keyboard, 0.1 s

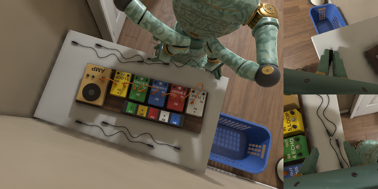R 68 996 386, -47 88 13, 27 0 96, 58. L 429 1108 299, 39 76 -51, -78 -2 -62, 10. Base. Camera 1944, 0 98 17, 100 0 0

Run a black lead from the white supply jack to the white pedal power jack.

R> a1 f9 w4 i1 j3 L> a1 r4 s1 i3 j3 x9
